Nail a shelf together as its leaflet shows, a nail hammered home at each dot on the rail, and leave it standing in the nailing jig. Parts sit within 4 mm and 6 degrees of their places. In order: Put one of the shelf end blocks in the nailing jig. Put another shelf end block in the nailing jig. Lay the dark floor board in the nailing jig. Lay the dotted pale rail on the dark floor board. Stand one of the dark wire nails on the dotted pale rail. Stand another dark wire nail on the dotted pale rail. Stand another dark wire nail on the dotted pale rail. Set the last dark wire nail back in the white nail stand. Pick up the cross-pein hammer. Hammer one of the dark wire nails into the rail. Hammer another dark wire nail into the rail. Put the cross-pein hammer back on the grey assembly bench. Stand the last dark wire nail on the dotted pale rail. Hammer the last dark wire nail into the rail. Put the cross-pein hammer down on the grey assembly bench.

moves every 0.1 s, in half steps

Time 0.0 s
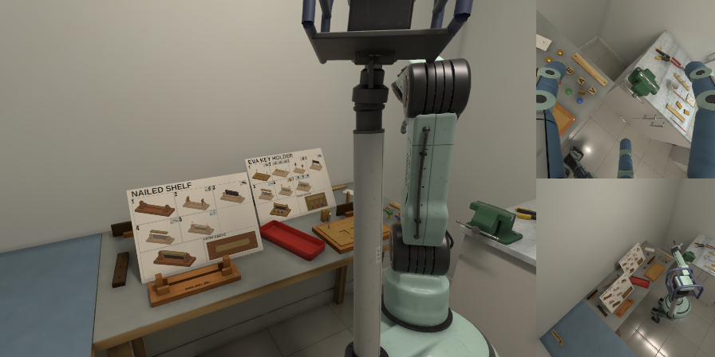C521 R641551505560564548567493426142t500418647i571541647m429541647e577508392

hold
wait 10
E500492
E500471
E500440
E531437
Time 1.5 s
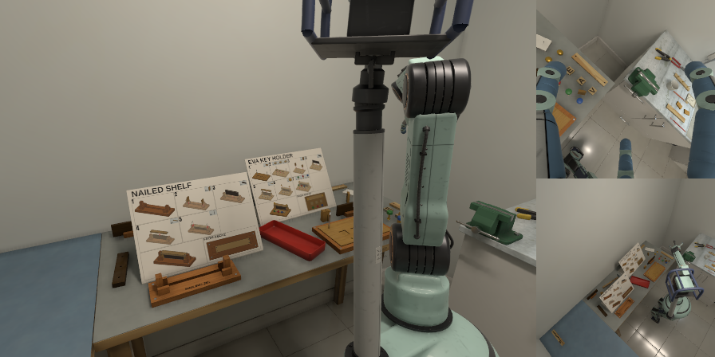C521 R642551505560564548567493426142t500418647i571541647m429541647e577508392

E578457
E620480
E641494
E636505
E591540
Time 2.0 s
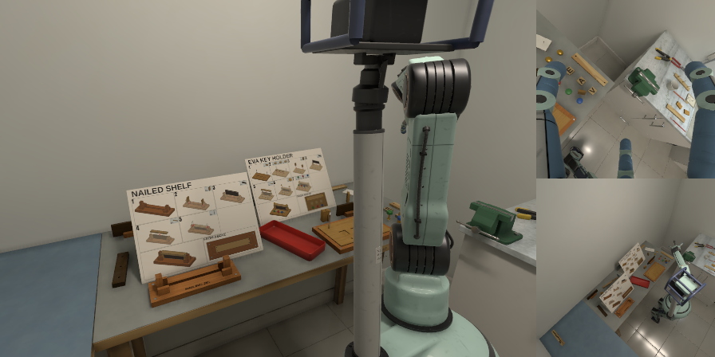C521 R642551505560564548567493426142t500418647i571541647m429541647e577508392

E547562
E516560
E505538
hold
hold
